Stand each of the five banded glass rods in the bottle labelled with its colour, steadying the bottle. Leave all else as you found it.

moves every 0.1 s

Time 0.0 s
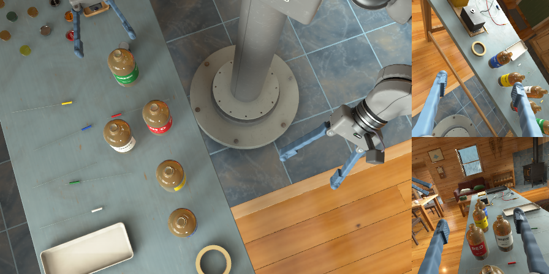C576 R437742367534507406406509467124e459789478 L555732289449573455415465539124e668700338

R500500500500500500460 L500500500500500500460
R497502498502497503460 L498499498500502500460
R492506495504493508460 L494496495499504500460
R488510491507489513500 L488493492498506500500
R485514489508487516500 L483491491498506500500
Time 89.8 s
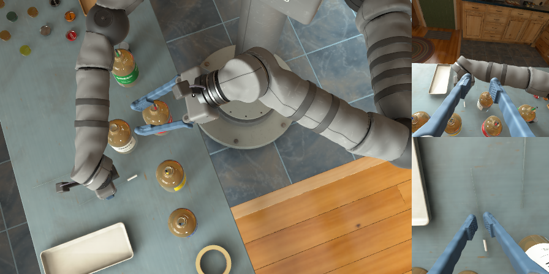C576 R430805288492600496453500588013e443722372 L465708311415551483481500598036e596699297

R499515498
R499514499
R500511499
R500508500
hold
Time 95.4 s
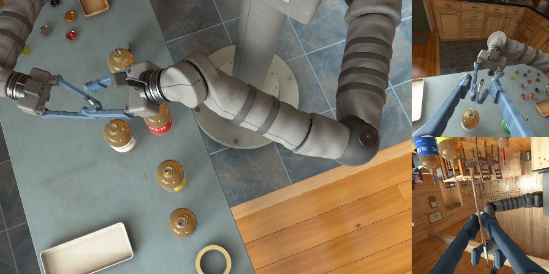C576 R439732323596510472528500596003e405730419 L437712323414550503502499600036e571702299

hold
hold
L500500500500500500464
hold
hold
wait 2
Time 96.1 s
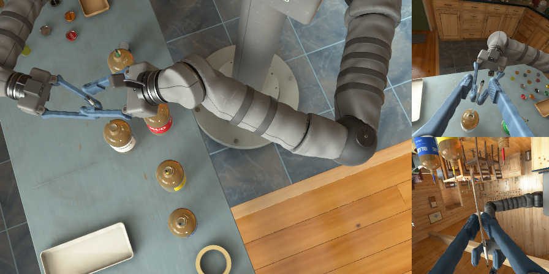C576 R439732323596510472528500596003e405730419 L437712323414550503502498600020e570703299

hold
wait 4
R500500500500500500519
hold
hold
hold
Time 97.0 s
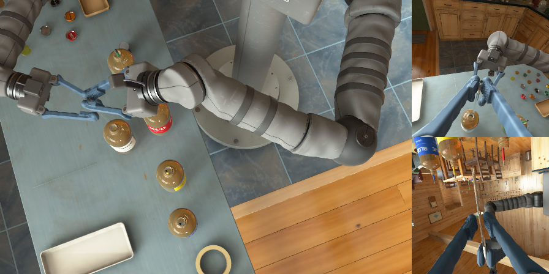C576 R439732323596510472528500596022e405730419 L437712323414550503502498600004e570703299

hold
hold
R500504500501500502540
R501512500502500507540 L500502500
R502521499504500512540 L500504500
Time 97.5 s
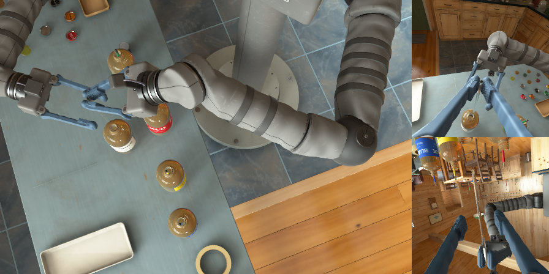C576 R439734323595512473528500596064e404730419 L437712323414550503502498600004e570703299

R503529499505500516536 L500506500499500500500
R504534499506500519500 L500506500
R503536499506500520500 L501506501
R503536499506500521500 L501506501
R502537499506500521500 L501506501
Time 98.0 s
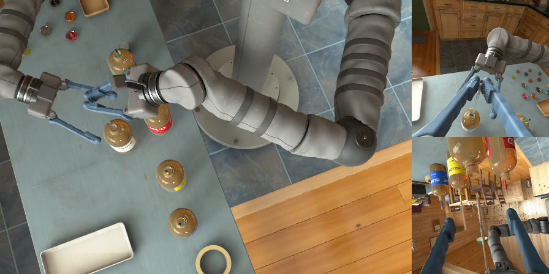C576 R440746322590536474528500596100e403726420 L437714323414550502502499600004e571704299

R502536499506500521500 L500507500
R502536500506500520500 L500507501499500500500
R502533500506500519500 L500506500
R502528500505500516500 L500505501
R501520499504500512500 L500503500
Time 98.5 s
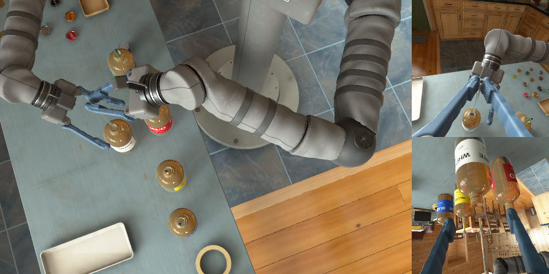C576 R441762322574564479528500596100e403723419 L437717323414550502502500600004e571706298

R500512499 L500502500
hold
R500501500500500501500
hold
hold
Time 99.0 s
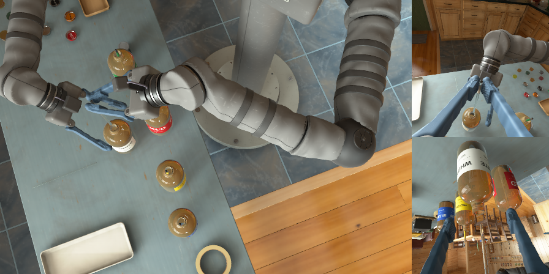C576 R441765322570568480528500596100e403723418 L437718323414550502502500600004e571706298

R500514500 L500501500
R500530500 L500503500
R500548500 L500505500
R501558501 L500505500
R501563501 L500505500499500501500
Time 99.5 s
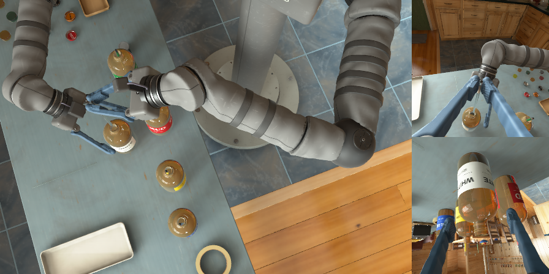C576 R441775322570568480527500596100e405728418 L437719323414550502502500600004e571707298

R501562501500501500471 L500505500
R500551500 L500505500
R500537500 L501504500
R500521500
hold
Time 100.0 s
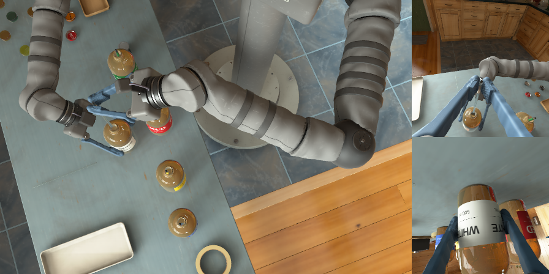C576 R442797322571568480528500596075e408737416 L437721323413550501502501600004e571709298

hold
R500507501500500501500 L499500500
hold
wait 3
L500505500500500499500
L500511500
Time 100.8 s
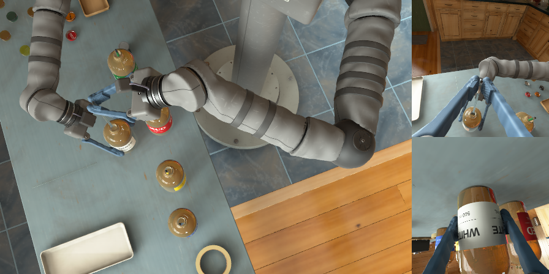C576 R442797322570568480528500596075e408737416 L437721323413550501502501600004e571709298

L500519500
L500525499
L500536499
L500546499
L500555500
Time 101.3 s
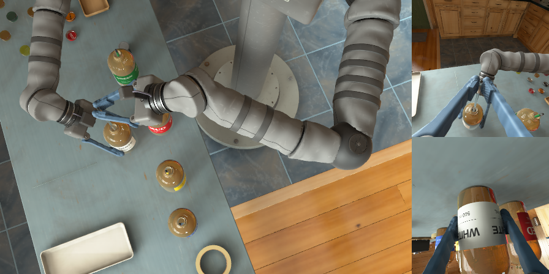C576 R442797322570568480528500596075e408737416 L437733323414551501502501600004e572716299

L500558500
L500560500
L500558500
L500547500
L500535500
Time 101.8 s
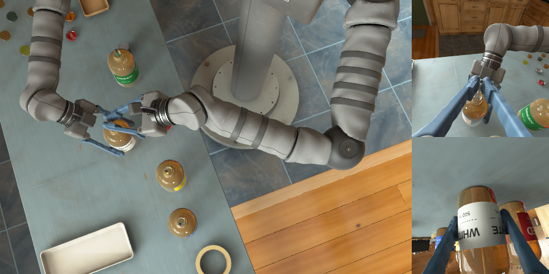C576 R442797322570568480528500596075e408737416 L437757323414550502502501600004e574731301

L500522500
L500514500499500500530
L500508499
hold
hold
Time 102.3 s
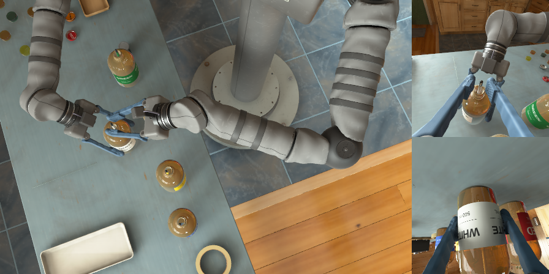C576 R442797322570568480528500596075e408737416 L437763323414550501502502600034e575735303

hold
hold
hold
hold
R500505500500500501525 L502490500500500500524e501497499
L504478500e502490496
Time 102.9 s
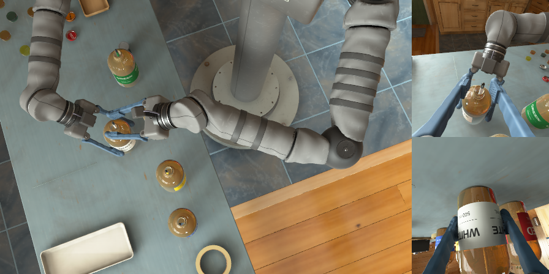C576 R442797322570568480528500596075e408737416 L438763323414550501502502600036e575735303

L504462500e501479493
R499504501 L502452500e498470492
R494493502 L498447500
R486479504 L497445501
R477466507 L496451501
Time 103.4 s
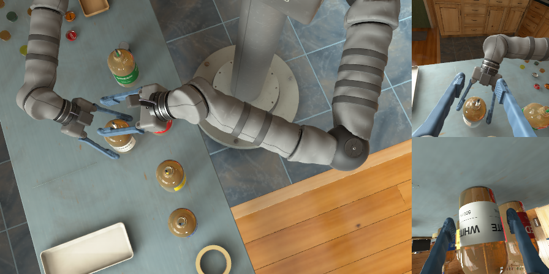C576 R439795323570569480528500596100e408736417 L438741323414550501502502600060e574723300

R470458509 L497461500
R466453511 L498476500
R465453511
R469458510 L500497500
R475466508
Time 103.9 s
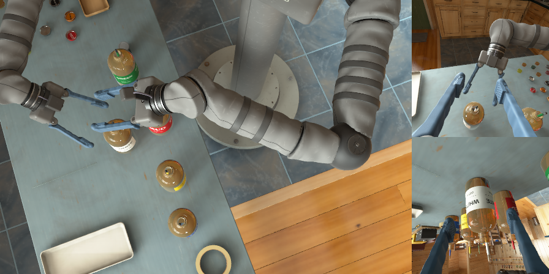C576 R426778326569569479528500596100e403725420 L437733323414550501502502600060e572716299

R485479505
hold
hold
R500499500
hold
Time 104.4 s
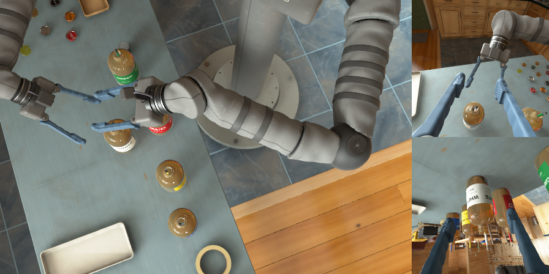C576 R422772328570569480528500596100e402722420 L437733323414550501502502600060e572716299

hold
hold
hold
hold
hold
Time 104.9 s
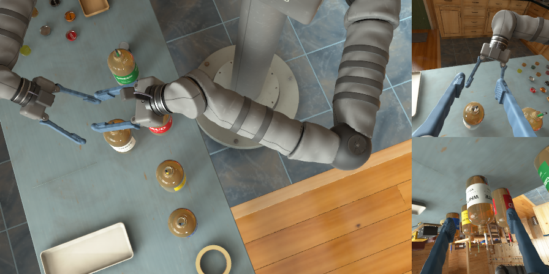C576 R422772328570569480528500596100e402722421 L437733323414550501502502600060e572716299

done
